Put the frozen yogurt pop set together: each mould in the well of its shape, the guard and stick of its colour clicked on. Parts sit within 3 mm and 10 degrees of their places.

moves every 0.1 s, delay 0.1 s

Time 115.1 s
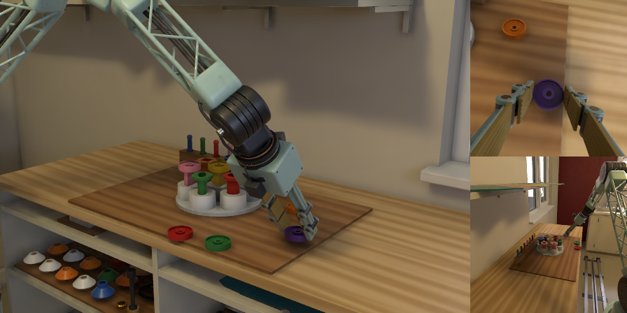C516 R532621547537582544577499436058e414480552

R485472541
R484476545
R483477546
R483478546
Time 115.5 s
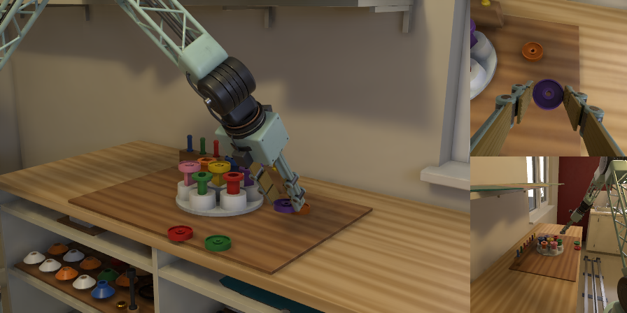C516 R526610563538582543576498436058e406468564

R483478547
R483479547501498502500
R483480548
R483481547
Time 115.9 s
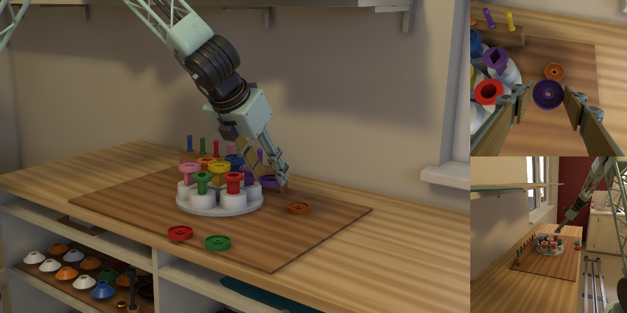C516 R519601583537582543577499436058e397458576

R483481547
R483484547
R484488545
R487496536
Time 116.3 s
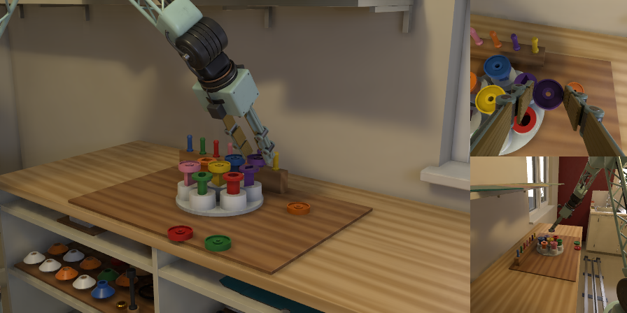C516 R511594602537583543577499436058e389451587

R490503526
R495510514502499500500
R498512504
R500509499
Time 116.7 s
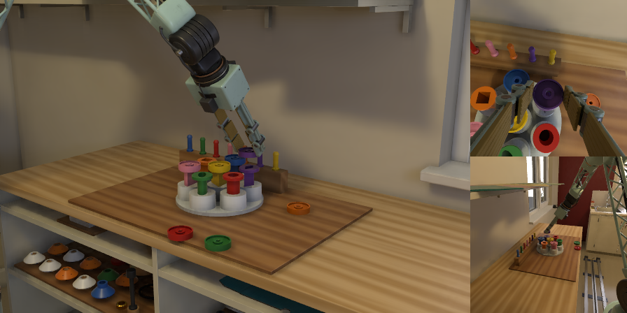C516 R508596611536582544577500437058e389450590

hold
hold
hold
R501505501
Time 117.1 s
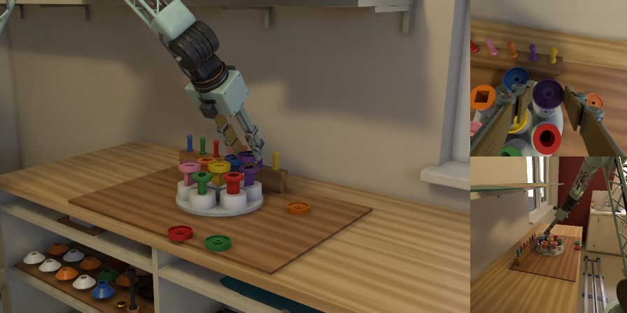C516 R508597611536582545578500437058e389451589

R501510501
R501513501
R500512501
R500509500
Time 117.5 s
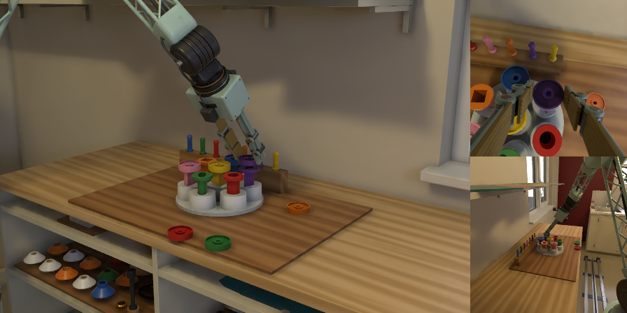C516 R508601611536582545578500437058e392453589

R500508500
R499506500
R500508500
R500510500
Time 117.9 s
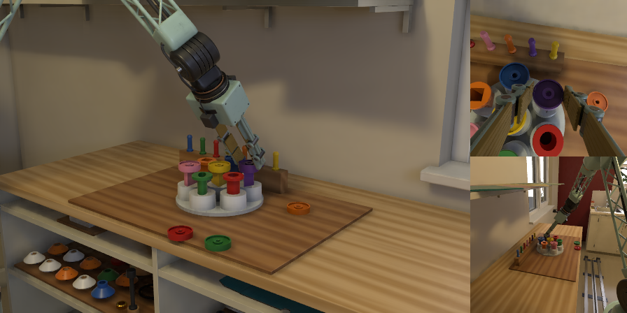C516 R508604612536582545578500437058e393453589

R500510500499500500500
R500512501
R501513501
R501512501
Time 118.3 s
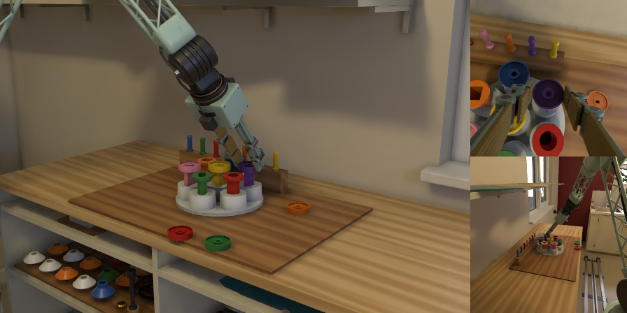C516 R508605611537581545578499437058e394454588

hold
R500505501
R500500501
R500495501
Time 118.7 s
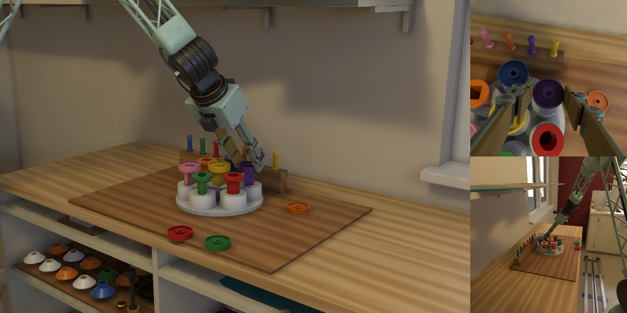C516 R508605611537581545578499437058e394454589

R500492501
R500492500
hold
hold
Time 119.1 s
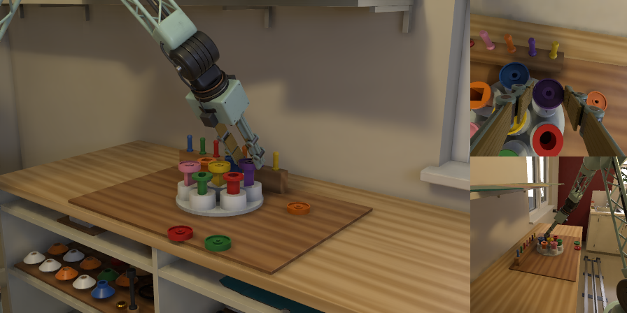C516 R508603611536582544578499437058e392453589

hold
R500505500
R500509500500500500510
R500508500500500500507
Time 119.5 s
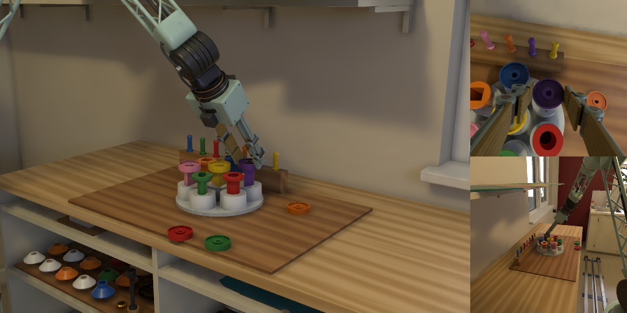C516 R508605611536582544578499437058e393453589

hold
hold
R501500501
R500493501
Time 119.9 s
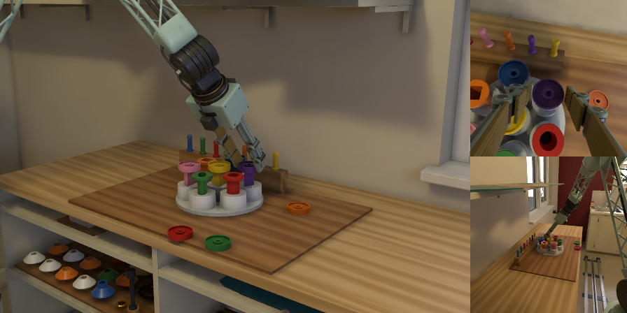C516 R508605611536582544578499437065e394454589

R501486500500500500507
R506476496
R514473491
R527480484
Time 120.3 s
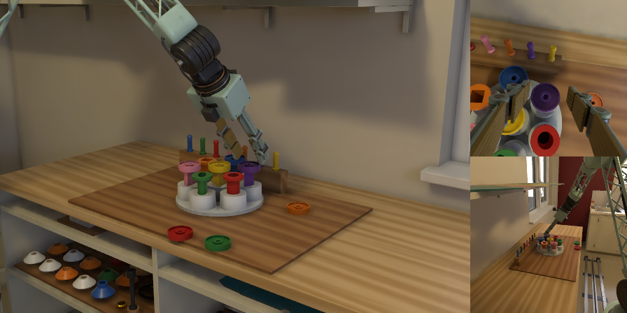C516 R511597610537582544577499437072e391452589

R538493478
R545508475501500500500
R545516475
R543527476
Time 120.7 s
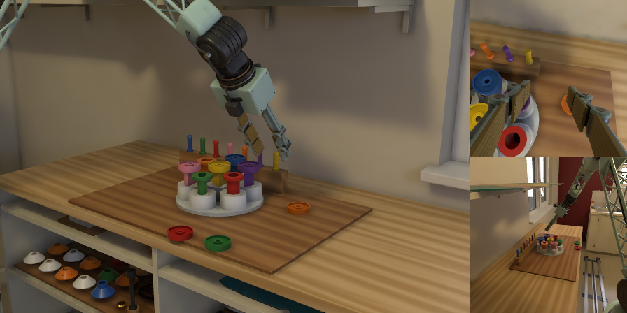C516 R527597600535583544578501437072e403460583

R537536479
R527543485
R517545491
R508536496
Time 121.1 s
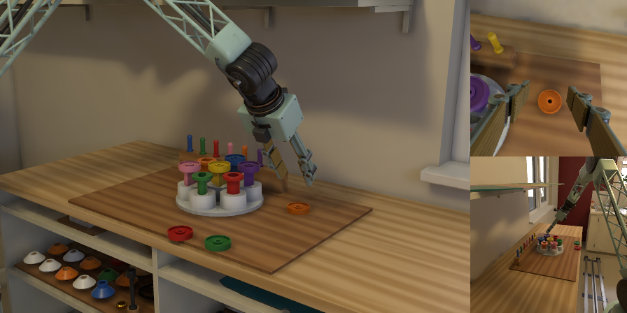C516 R539613594534582545578501438072e417474578

R503524498
R499511500
hold
hold
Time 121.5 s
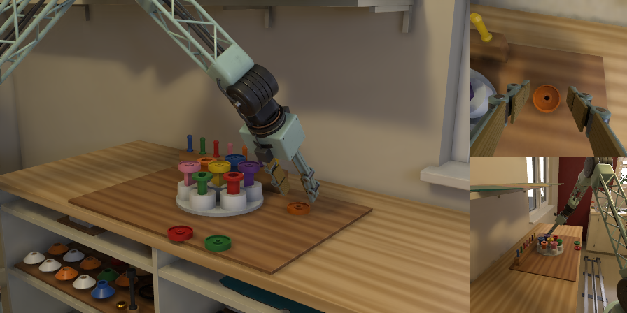C516 R539620594536582545578500437072e419476577

hold
R500507500
R500513500
R501516500
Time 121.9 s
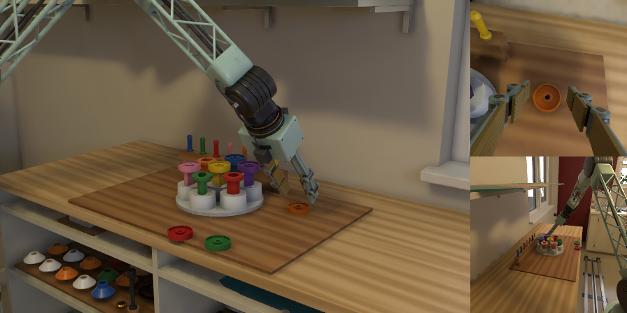C516 R539622594536582544577500437072e420477577

R500514500
R500511499
R500508499
hold
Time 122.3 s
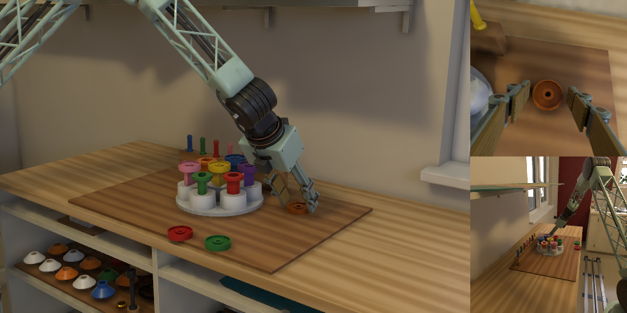C516 R539627593536582544578500437072e423480576

hold
hold
R500500501500500501475
hold
R500500500
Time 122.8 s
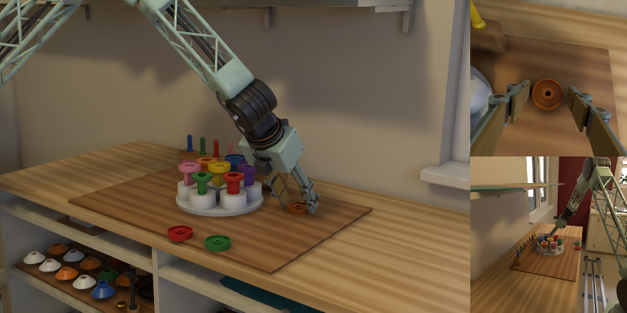C516 R539627594536582544577500437072e423480577

hold
hold
hold
R500496500500500500490
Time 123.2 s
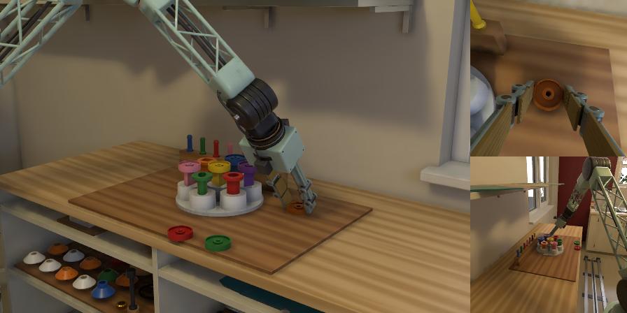C516 R539627593536582544577500437057e423480576

R500490500
R498477501
R496462502500499500500
R490452506500497500500
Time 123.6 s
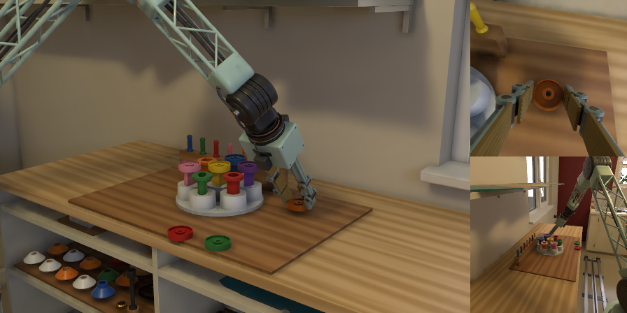C516 R539621594536582544577500437057e418475577

R483451511500496500500
R474456516500495501500
R466461521500495501500
R460470525501495501500
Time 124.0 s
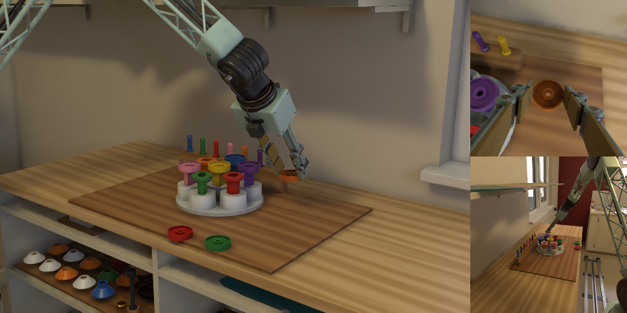C516 R531602598535582545580499440057e405463582

R456478528501494501500
R453486529501494502500
R452490530501494502500
R452494530501494502500
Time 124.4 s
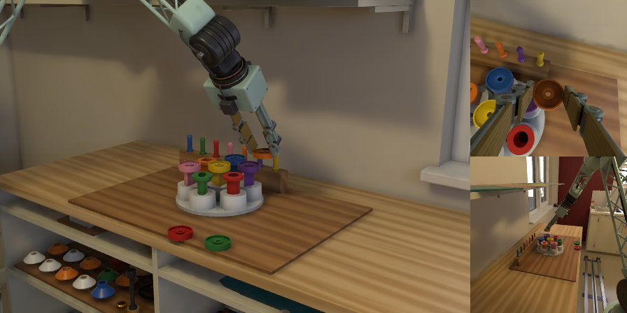C516 R513593609533582547584498445057e390452588

R451495531501494502500
R451497530500494503500
R451499530500494503500
R456505528501495502500
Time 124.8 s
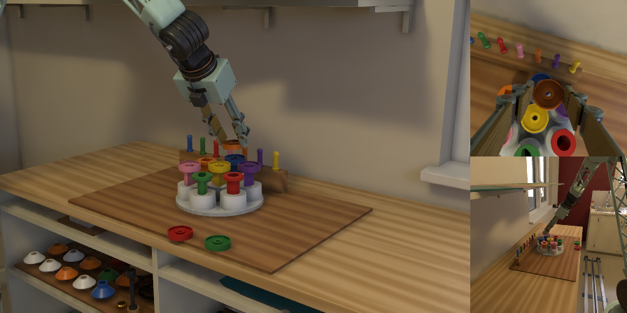C516 R493591621530582549587498450057e378444594

R464510523501496502500
R476514515
R489516507
R497514502
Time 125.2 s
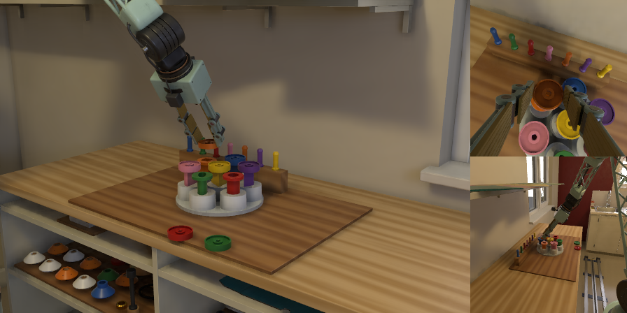C516 R480595629528582551588499453057e374442596

R500508500
hold
hold
hold
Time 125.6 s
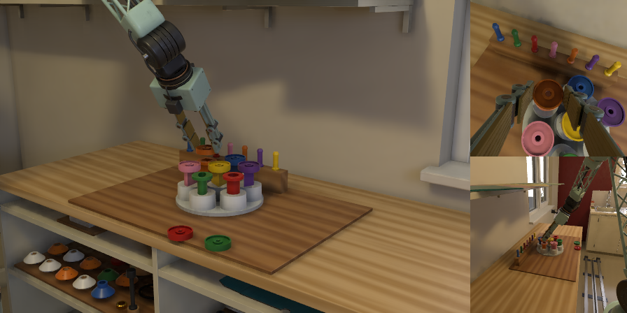C516 R480598629526582551589500454057e376443596

R500504500
R500509501
R500512501
R500511501
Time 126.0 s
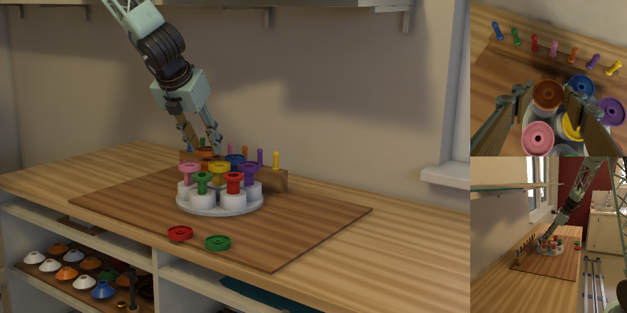C516 R480600630526582551589500454057e378444596

R500509500
R500508500
R499507499
R500507499499500500500
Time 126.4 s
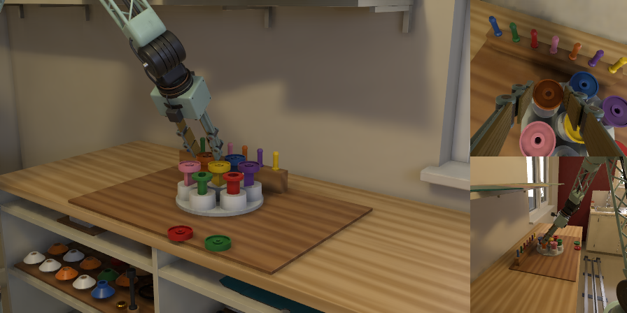C516 R480603630526582551589501454057e380445595

R500509500
R500509500
R500512501
R500512501
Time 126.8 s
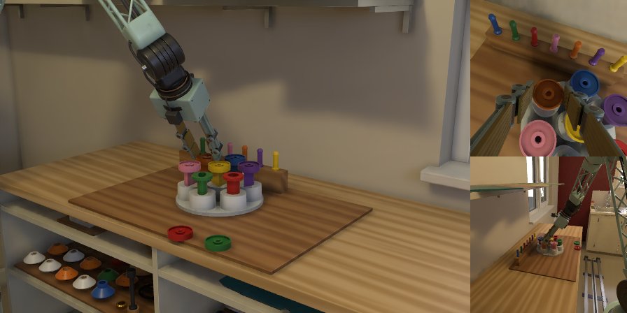C516 R479605629527581552589500454057e381446595

R500512501
hold
R501507501
R501502501
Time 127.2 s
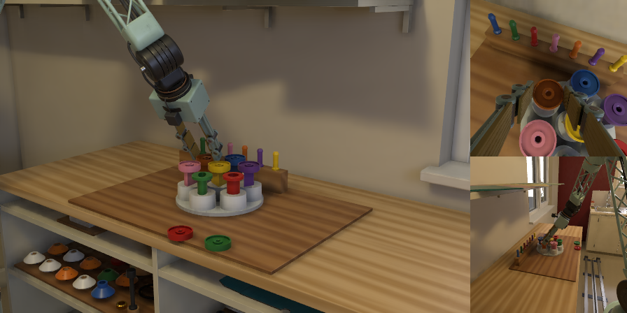C516 R479605629527581552589500454057e381446595

R500497502
R500493501
R500493500
hold
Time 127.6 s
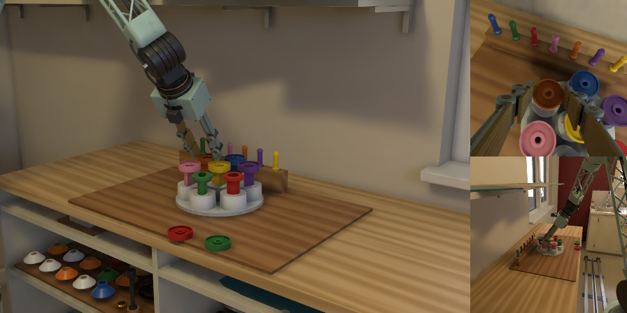C516 R480603629526582550589500454057e379445596

R500500500
hold
hold
R500504500
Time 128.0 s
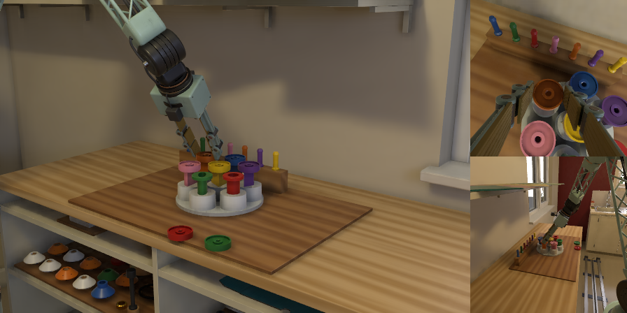C516 R480603629526582551589500454057e379445596

R500507500500500500510
R500507500500500500507
hold
hold
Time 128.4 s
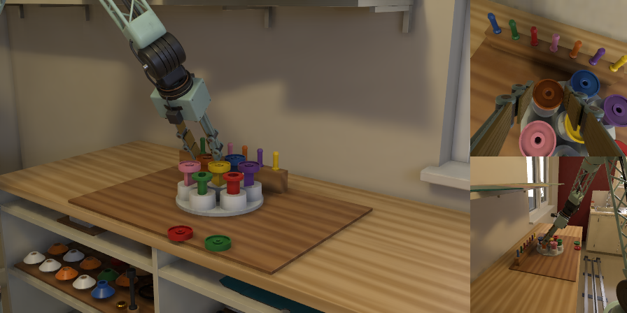C516 R479605629526582551589500454065e381446596

R500499500
R500493500
R500486499500500500507
R501479492
